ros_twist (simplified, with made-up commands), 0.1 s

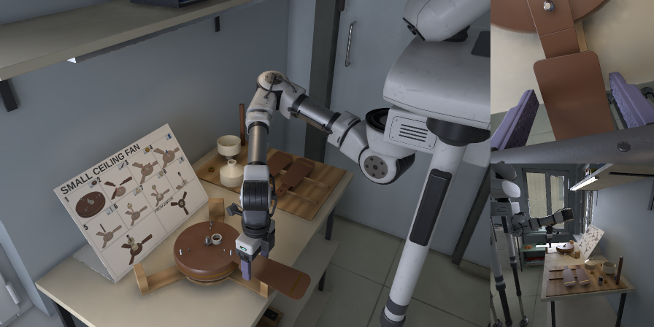R 450 280 882, 1 0 -100, 0 -100 0, 76. Base. Camera 102 836 1624, 46 -69 -55, -84 -54 -2

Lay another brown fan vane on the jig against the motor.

twist: {linear: {x: 0.032, y: -0.109, z: 0.135}, angular: {x: -0.01, y: 0.01, z: 0.43}}
gripper: {position: 0.076}
cmd_vel: {linear: {x: 0.000, y: 0.000}, angular: {z: 0.00}}
